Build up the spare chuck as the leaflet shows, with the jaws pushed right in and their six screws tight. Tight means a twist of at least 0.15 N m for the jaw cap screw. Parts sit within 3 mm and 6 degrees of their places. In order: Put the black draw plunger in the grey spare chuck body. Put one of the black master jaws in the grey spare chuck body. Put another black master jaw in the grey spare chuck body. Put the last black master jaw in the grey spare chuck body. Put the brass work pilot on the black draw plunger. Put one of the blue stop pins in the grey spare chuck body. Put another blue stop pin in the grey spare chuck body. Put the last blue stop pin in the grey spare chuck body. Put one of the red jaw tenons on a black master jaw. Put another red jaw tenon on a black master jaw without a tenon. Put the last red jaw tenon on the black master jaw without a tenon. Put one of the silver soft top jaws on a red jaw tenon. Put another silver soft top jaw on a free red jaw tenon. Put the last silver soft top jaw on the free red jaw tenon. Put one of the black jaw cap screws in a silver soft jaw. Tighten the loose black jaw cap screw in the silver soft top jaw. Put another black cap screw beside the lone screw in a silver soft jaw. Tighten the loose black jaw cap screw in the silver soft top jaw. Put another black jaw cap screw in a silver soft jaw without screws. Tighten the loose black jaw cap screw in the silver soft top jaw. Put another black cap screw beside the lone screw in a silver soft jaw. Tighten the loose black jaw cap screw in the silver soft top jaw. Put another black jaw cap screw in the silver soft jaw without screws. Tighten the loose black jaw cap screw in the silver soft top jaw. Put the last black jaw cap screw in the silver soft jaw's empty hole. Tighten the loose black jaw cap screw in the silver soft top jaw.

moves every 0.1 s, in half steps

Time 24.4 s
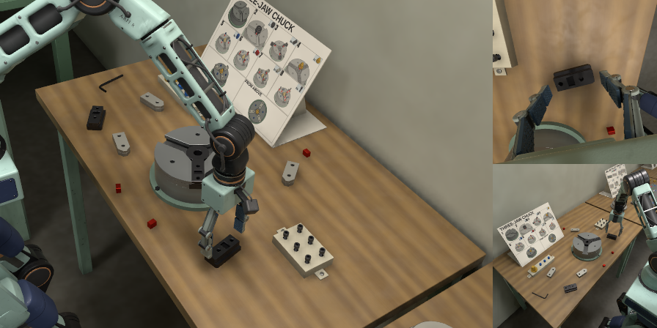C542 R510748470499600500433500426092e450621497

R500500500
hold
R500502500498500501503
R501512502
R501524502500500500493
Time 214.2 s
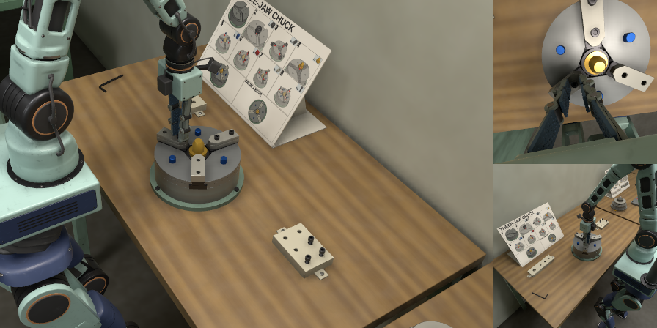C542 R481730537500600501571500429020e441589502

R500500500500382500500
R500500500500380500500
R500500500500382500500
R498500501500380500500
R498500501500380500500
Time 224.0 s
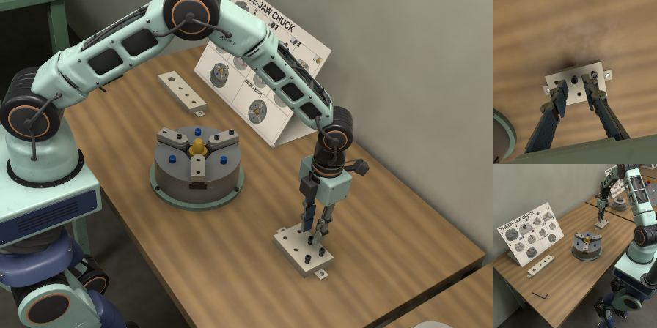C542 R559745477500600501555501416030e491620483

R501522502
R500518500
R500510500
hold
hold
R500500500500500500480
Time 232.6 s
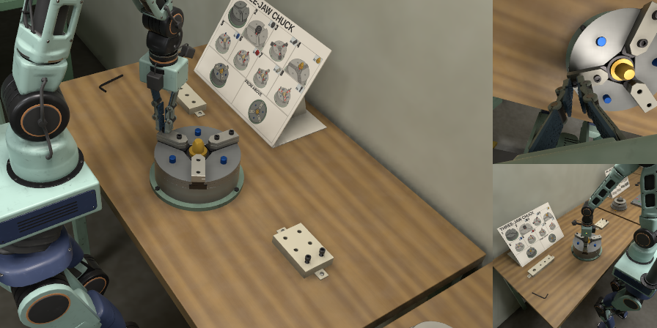C542 R471729542500600500587501451010e443589497

R502500499500618500500
R502500499500618500500
R502500499500618500500
R502500499500620500500
R502500499499620498500
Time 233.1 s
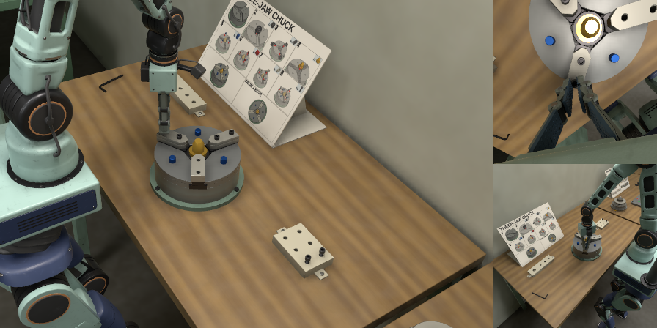C542 R471729542500600500494500400010e440589500

R502500499499618498500
R502500499500618500500
R502500499500620500500
R502500499499618498500
R499500498499618498500
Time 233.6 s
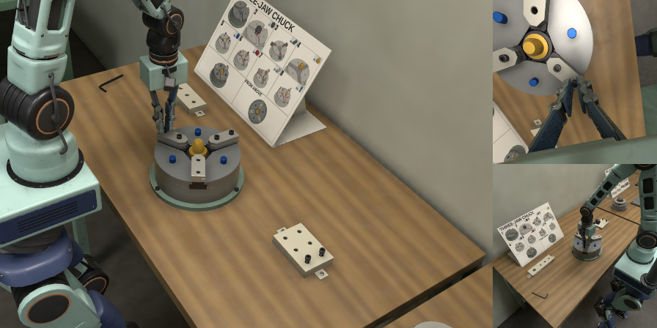C542 R471729542500600499408499460010e437589503

R501500498500620500500
R502500499500616500500
R500500500499604498500
R500500500499596498500
R499500498500582500500
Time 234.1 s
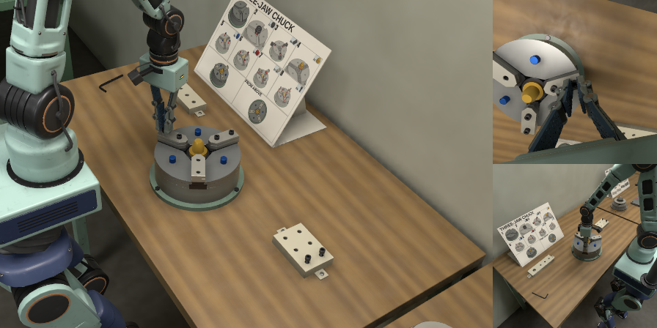C542 R471729542499600499417500555010e434589505

R499500498500560500500e475502524
R499500498500542500514e460506536
R502500499499526498509
hold
Re494502508
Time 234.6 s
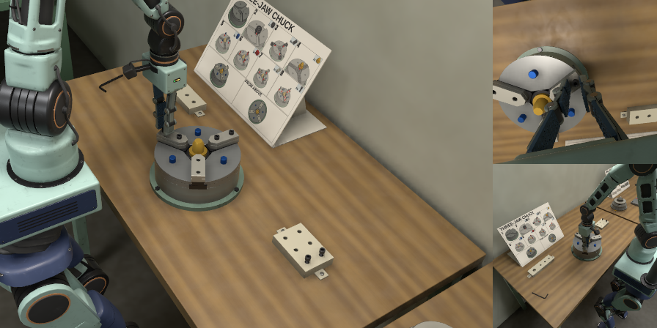C542 R472729541499600500436500576020e429589510

hold
R498500501500476500500e493502506
R500500500500444500500
R500500500500414500500
R500500500500392500500
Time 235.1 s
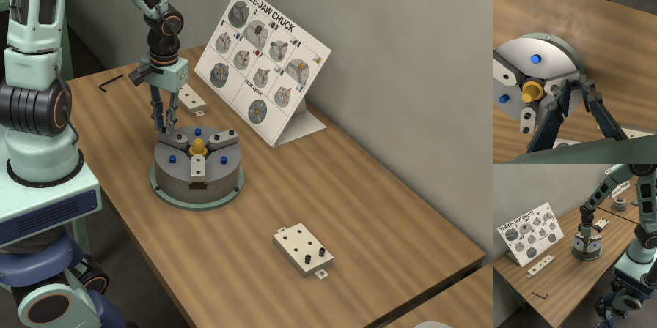C542 R472729541499600500407500538020e429589510

R500500500500384500500
R500500500500380500500
R500500500500380500500
R500500500500382500500
R501500502500380500500
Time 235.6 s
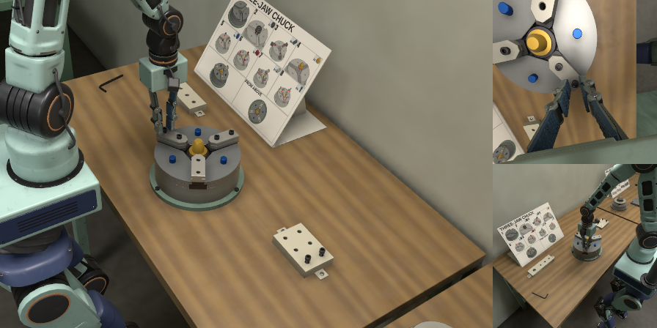C542 R471729541500600500426500433020e432589507

R501500502500382500500
R502500499500384500500
R502500499500380500500
R501500502500380500500
R499500502500382500500
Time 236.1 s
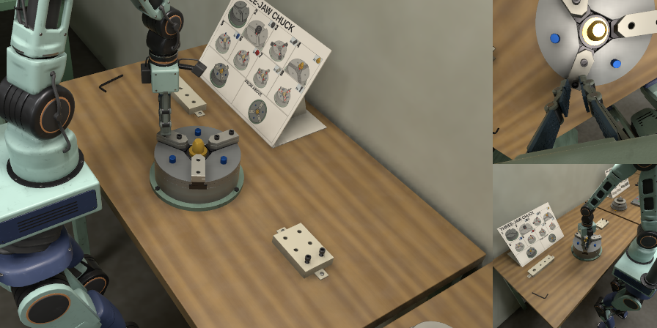C542 R472729542500600500528500404020e435589504

R498500501500382500500
R500500500500382500500
R500500500500382500500
R500500500498380501500
R499500498498380501500
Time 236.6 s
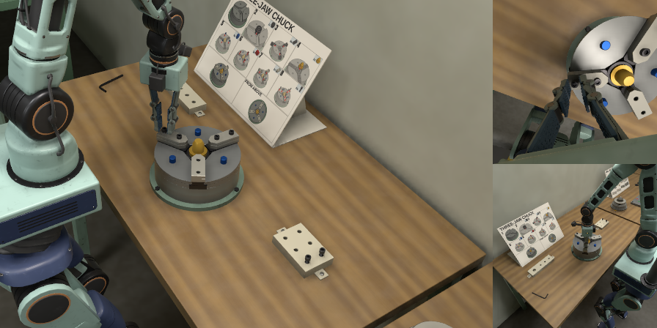C542 R472729542500600500598500483020e438589501

R500500500500382500500
R500500500500380500500
R498500501500380500500
R498500501500380500500
R499500498500382500500
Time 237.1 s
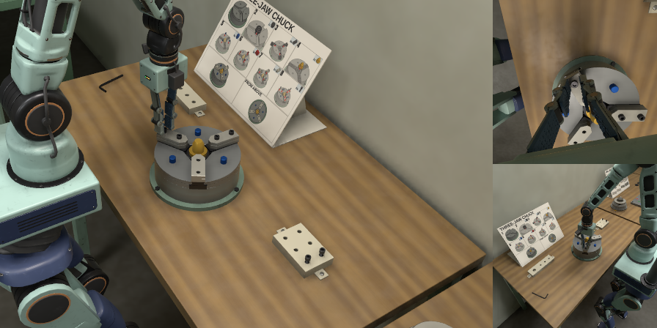C542 R471729542499600500559501581020e442589499

R499500498500380500500
R500500500500380500500
R500500500500382500500
R500500500500384500500
R499500498500402500500
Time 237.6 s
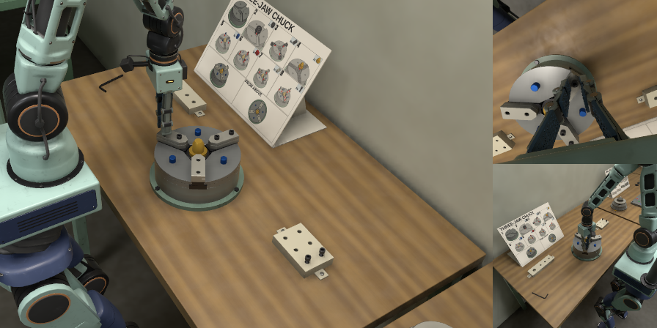C542 R471729542499600499455500589020e445589496

R499500498500432500480
R500500500500462500500
hold
hold
hold
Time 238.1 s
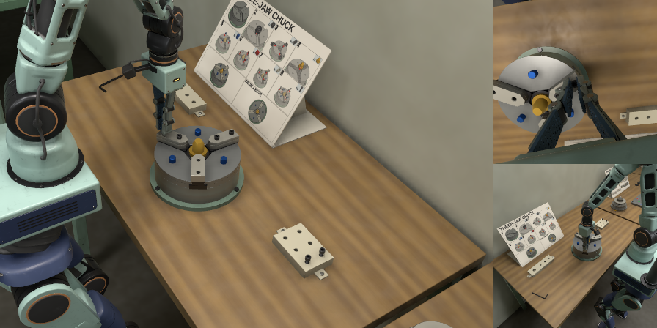C542 R471729541499600499435500576011e446589495

hold
R502500499500534500500
R502500499500570500500
R502500499500594500500
R502500501500610500500
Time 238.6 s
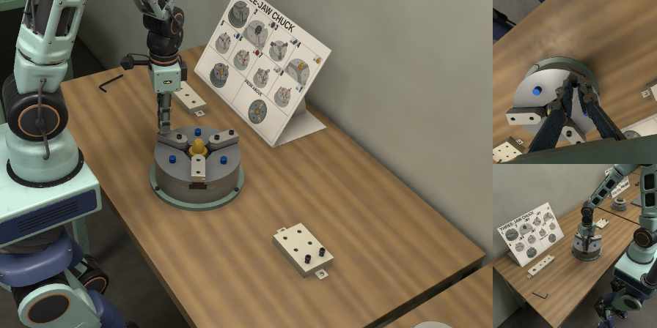C542 R471729542499600500483500599010e445589496

R502500501500618500500
R502500501500622500500
R502500499500618500500
R502500499500618500500
R502500499500620500500
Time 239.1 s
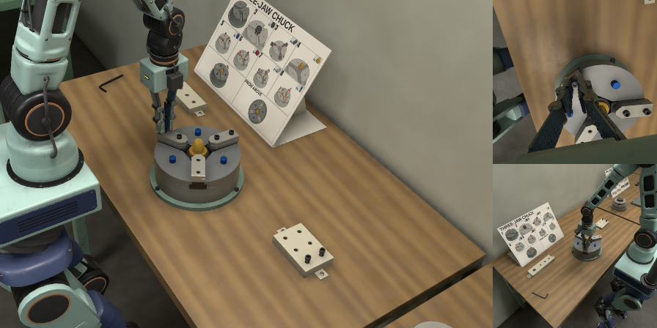C542 R471729542499600501581501558010e442589499

R502500499500618500500
R502500499500620500500
R502500499500620500500
R502500499500620500500
R502500499500618500500
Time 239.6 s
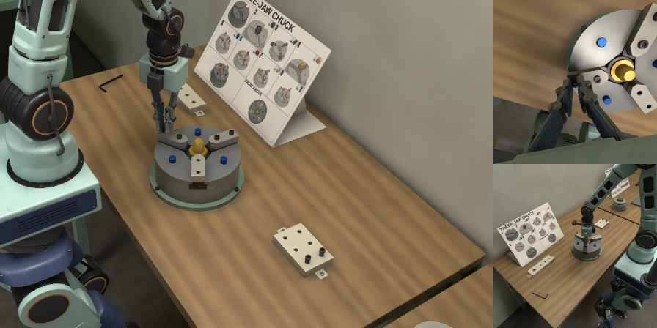C542 R471729542500600501587501451010e438589501

R502500499500618500500
R501500498500618500500
R501500498500618500500
R501500498500620500500
R502500499500618500500
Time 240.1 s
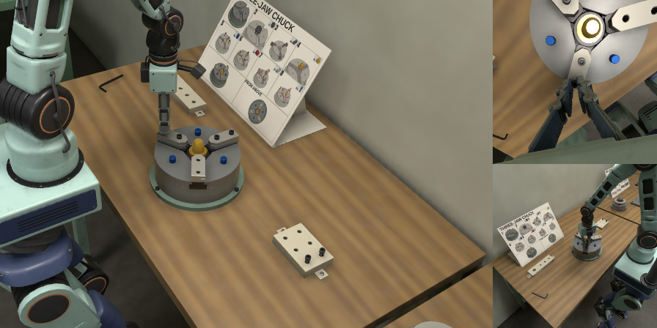C542 R472729542500600500495500400010e436589504

R502500499500620500500
R500500500500620500500
R499500498500620500500
R499500498500618500500
R499500498500620500500
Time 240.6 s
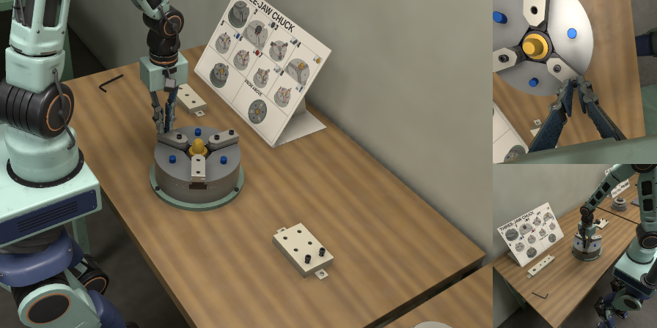C542 R471729542500600499408499460010e433589507

R500500500500620500500
R500500500500620500500
R500500500500620500500
R500500500500614500500
R500500500500590500500e478504519
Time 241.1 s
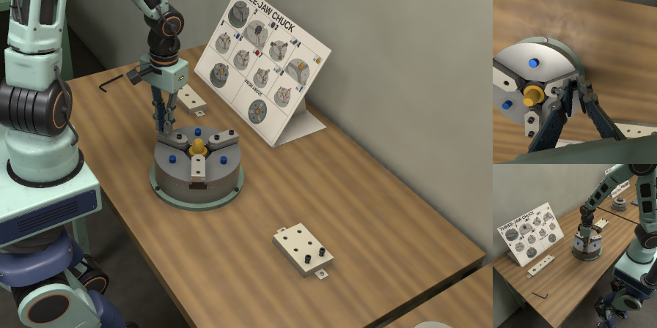C542 R471729542499600500422499562010e429589510

R500500500500560500514
R502500499499530498509
Re492502508
hold
R498500501498492501500
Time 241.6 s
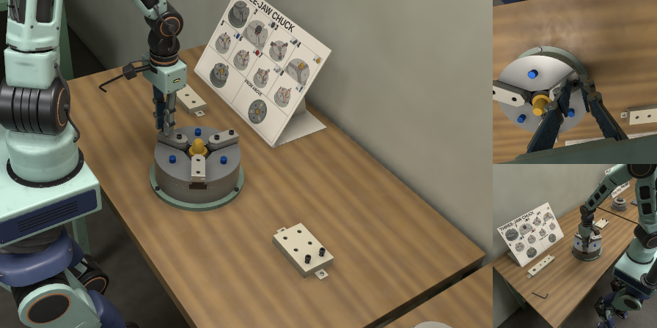C542 R472729542499600500435500576020e426590513

R500500500498466501500
R500500500500434500500
R500500500500408500500
R499500498500390500500
R502500499500382500500
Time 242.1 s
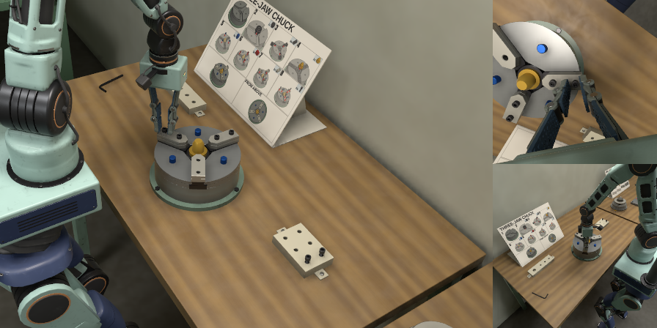C542 R472729541500600499400500509020e429589511

R500500500500380500500
R500500500500382500500
R500500500501380502500
R502500501501382502500
R501500502500382500500
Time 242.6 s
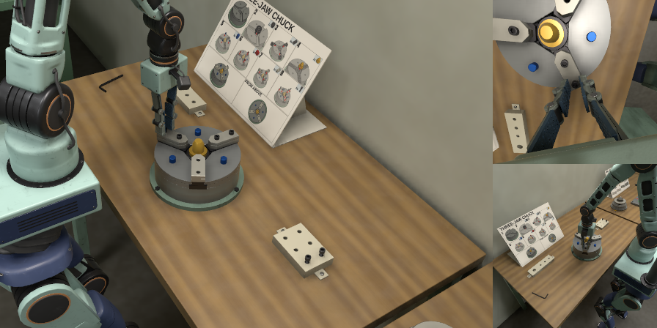C542 R472729542500600500448500415020e433589507

R500500500500382500500
R500500500500380500500
R500500500500380500500
R500500500500382500500
R500500500500382500500
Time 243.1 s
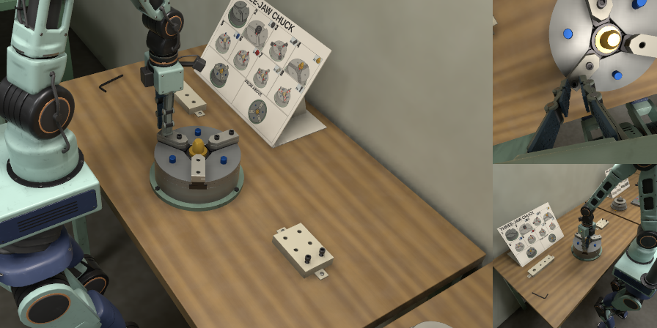C542 R472729542500600500554500416020e436589504

R501500502500382500500
R498500501500380500500
R498500501500382500500
R500500500500382500500
R500500500500382500500
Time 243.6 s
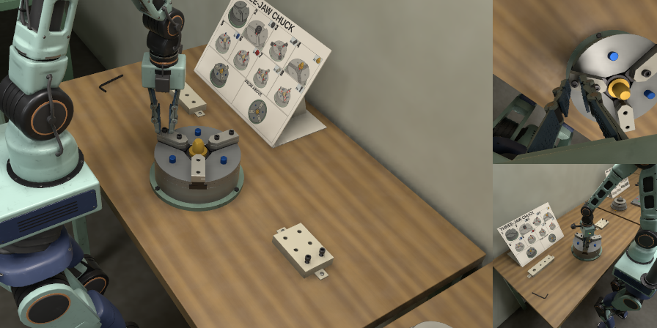C542 R472729542499600501599501511020e439589501

R500500500500382500500
R500500500500380500500
R500500500500380500500
R499500498500380500500
R499500498500380500500
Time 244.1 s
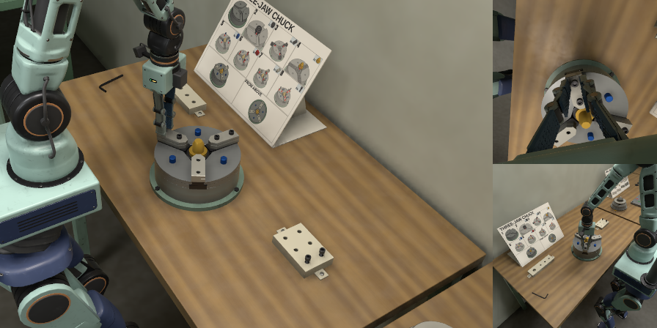C542 R471729542499600500533501594020e443589498

R500500500500380500500e507502494
R500500500500382500500
R500500500500386500500
R499500498500412500500
R500500500500440500480
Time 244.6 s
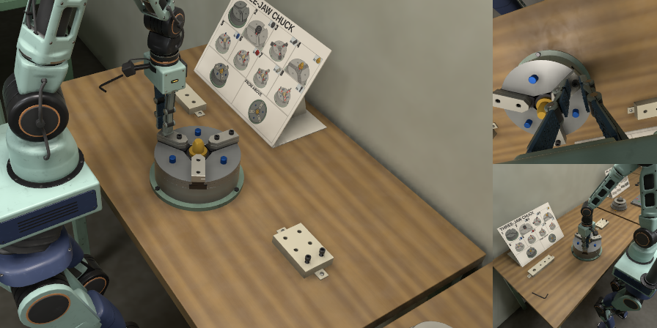C542 R471729541499600499441500581020e445589496

R500500500500472500500
R500500500
hold
R500500500500500500500
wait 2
R500500500500534500500
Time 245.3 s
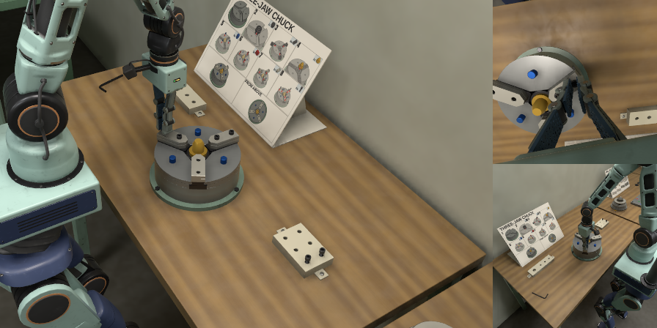C542 R471729542499600499435500576010e446590496

R500500500500570500500
R500500500500594500500
R500500500500610500500
R500500500500616500500
R500500500500618500500
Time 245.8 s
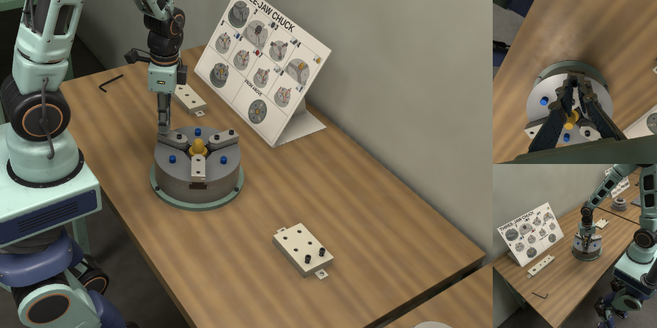C542 R471729542499600500518500598010e443589498

R500500500500618500500
R501500502500618500500
R501500502500618500500
R501500502500620500500
R500500500500618500500
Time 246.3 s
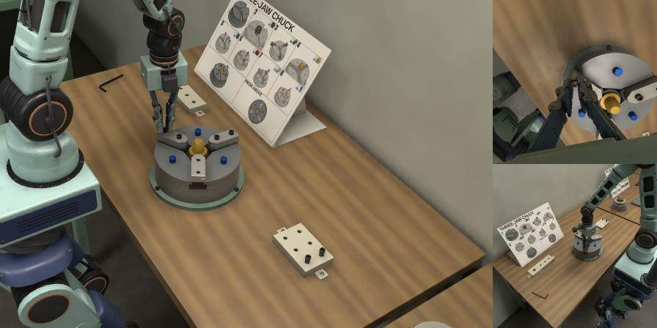C542 R471729542499600501596501528010e440589501

R500500500500620500500
R500500500500620500500
R502500499500620500500
R502500499500620500500
R502500499500618500500
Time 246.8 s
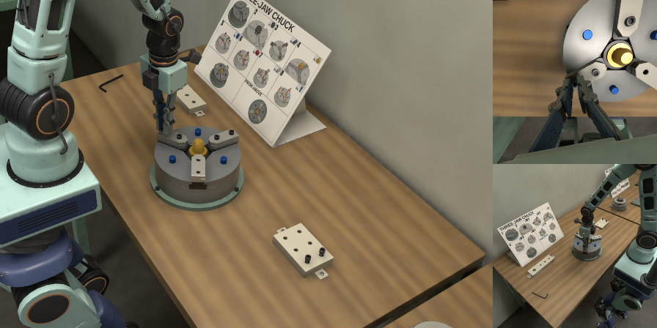C542 R471730542500600500567500426010e437589503

R502500499500620500500
R502500499500620500500
R502500499500620500500
R502500499500620500500
R500500500500620500500
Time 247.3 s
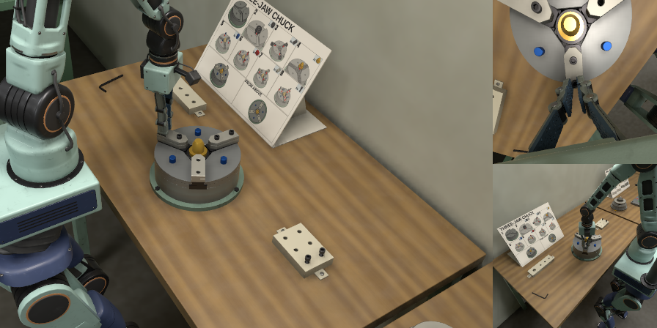C542 R471730542500600500462500408010e434589506

R500500500500618500500
R500500500500618500500
R500500500500620500500
R500500500500620500500e480502518
R500500500500618500500
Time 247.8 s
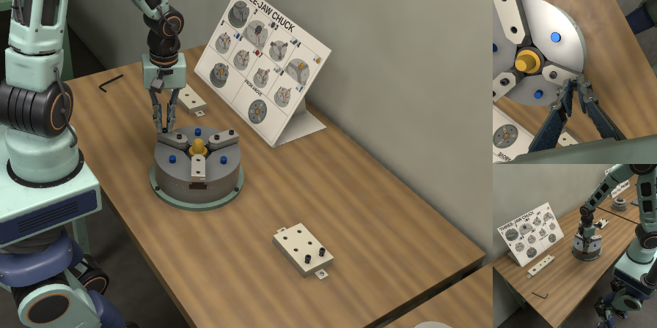C542 R471730542499600500400499493010e430590510

R500500500500620500500
R500500500500612500500
R500500500500586500500
R500500500499558498515
R500500500500530500509
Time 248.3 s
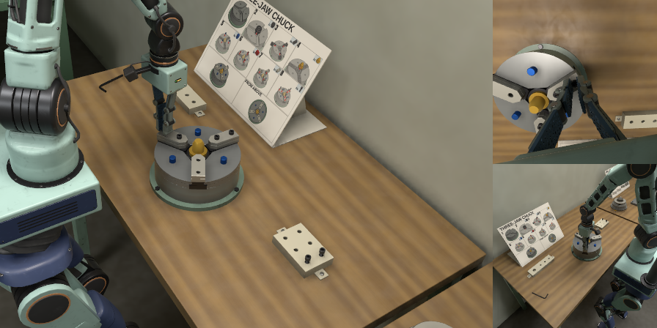C542 R472730542499600500432500573012e426590513

hold
hold
R500500500498494501500
R500500500498466501500
R500500500500434500500
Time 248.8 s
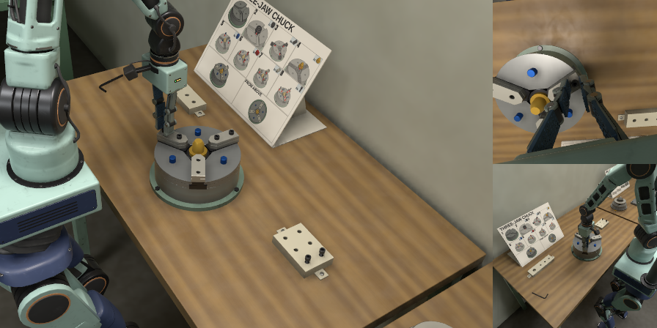C542 R471730542499600499428500569020e427590513

R499500498502406499500
R499500498500388500500
R500500500500384500500
R501500502500382500500
R500500500500382500500
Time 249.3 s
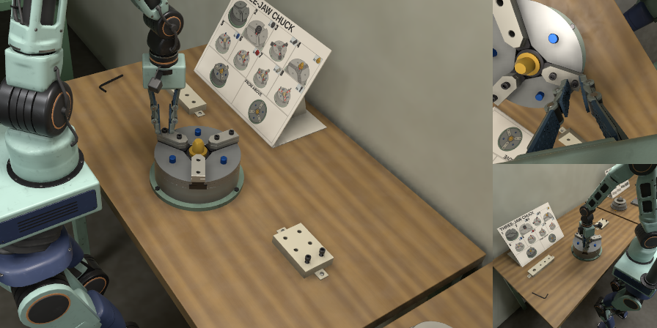C542 R472730542500600499403500477020e431589509

R500500500500380500500
R502500499500380500500
R502500501500380500500
R501500502500380500500
R500500500500382500500
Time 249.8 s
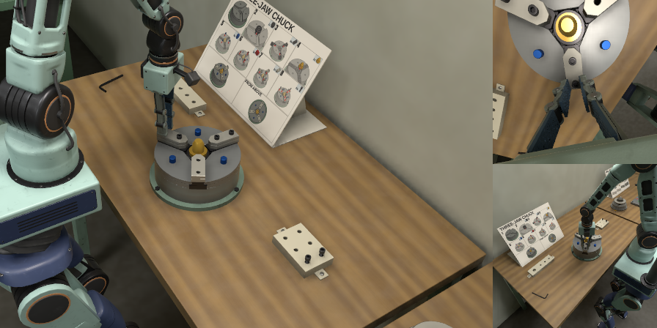C542 R472730542500600500479500402020e434589506

R500500500500380500500
R500500500500382500500
R498500501500382500500
R498500501498382501500
R500500500498380501500
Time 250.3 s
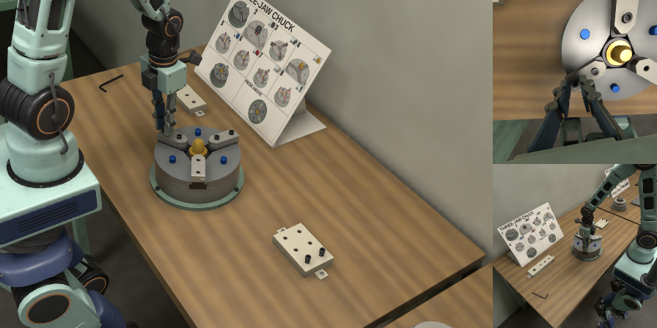C542 R471730542500600500579500438020e437589503

R500500500500380500500
R500500500500380500500
R500500500500382500500
R500500500500382500500
R500500500500382500500e507500496
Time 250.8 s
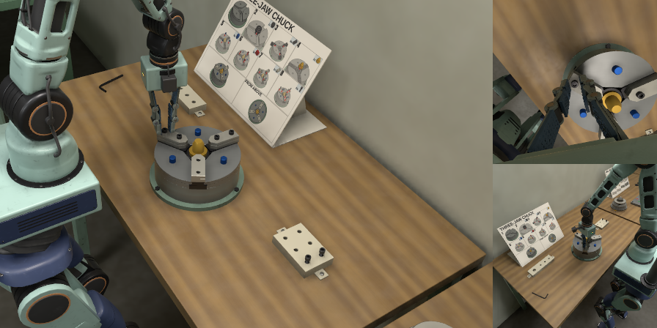C542 R471730542499600500590500544020e440589500

R498500501500382500500
R498500501500382500500
R499500498500382500500
R501500498500382500500
R500500500500380500500
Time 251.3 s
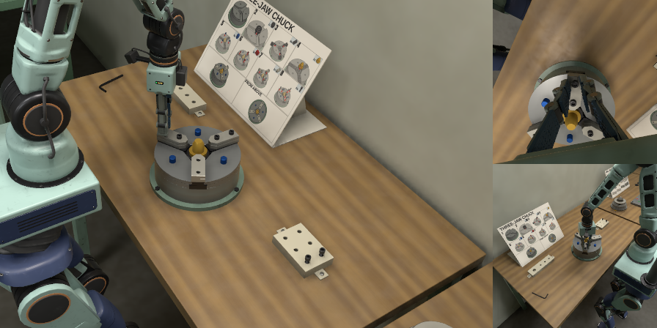C542 R471730542499600500501500600020e443589498

R500500500500386500500
R500500500500410500500
R500500500500442500480
R500500500500472500500
R500500500500492500500
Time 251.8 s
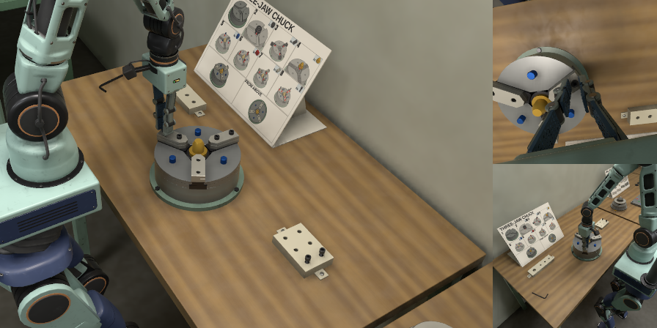C542 R471730542499600499435500576013e446590496

hold
R500500500500500500500
hold
hold
hold
R500500500500534500500
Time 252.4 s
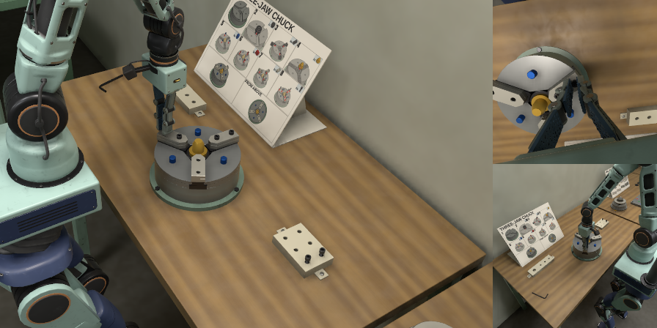C542 R471730542499600499437500578010e446590496

R500500500500568500500
R500500500500594500500
R500500500500608500500
R500500500500614500500
R500500500500614500500
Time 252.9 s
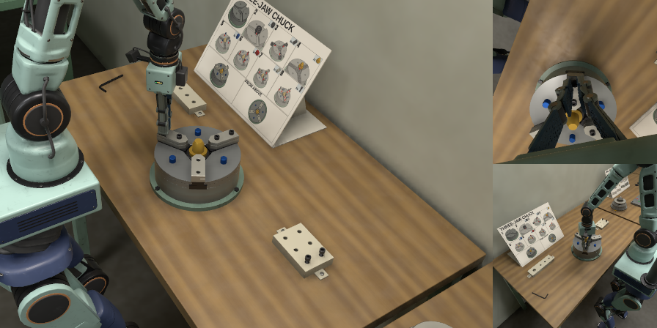C542 R471730542499600500526500597010e443589498

R500500500500616500500
R500500500500616500500
R500500500500616500500
R501500502500614500500
R501500502500616500500
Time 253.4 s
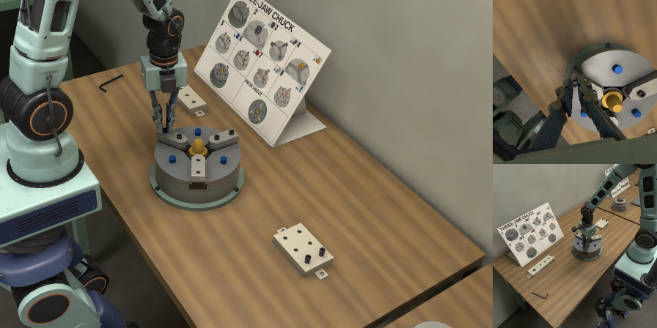C542 R471730542499600500598501522010e440589501

R501500502500616500500
R500500500500616500500
R502500499500616500500
R502500499500618500500
R502500499500616500500
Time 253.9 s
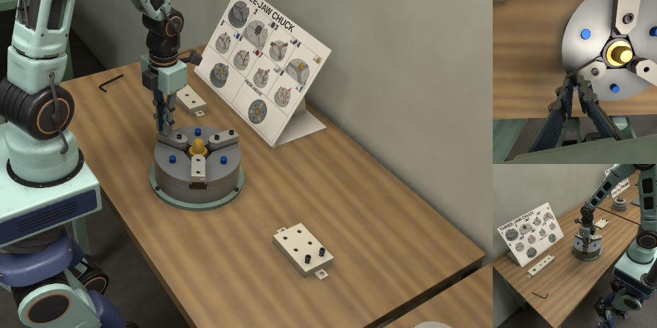C542 R471730542500600500565500424010e437589504

R502500499500614500500
R502500499500616500500
R502500499500614500500
R502500499500616500500
R502500499500618500500
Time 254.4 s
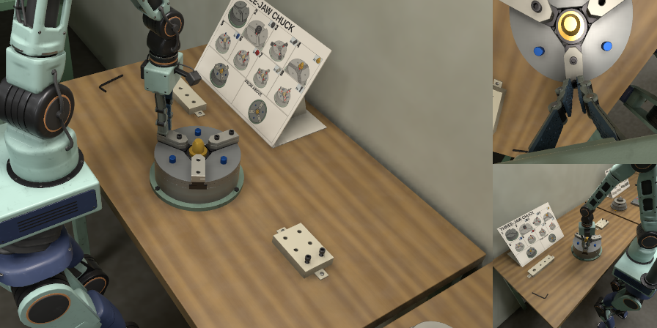C542 R471730542500600500462500407010e434589506

R502500499499616498500
R500500500499616498500e480502516
R500500500500614500500
R500500500500614500500
R500500500500612500500
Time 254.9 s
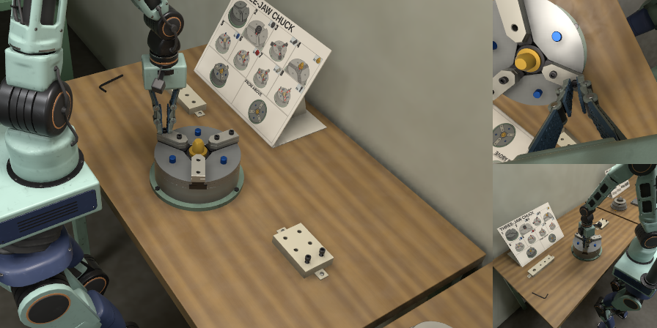C542 R471730542499600499400499490010e430590510

R499500498500602500500
R500500500500586500500
R500500500500568500500
R500500500499552498500
R500500500499536498500
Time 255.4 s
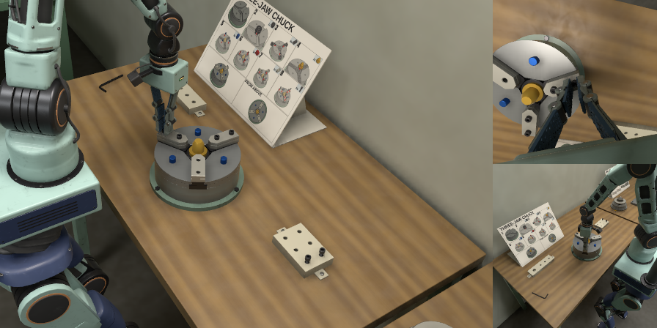C542 R471730542500600499416500554010e427590513

R500500500500526500500
R500500500501520502500
R500500500500516500500
R500500500500510500500
R500500500500508500500
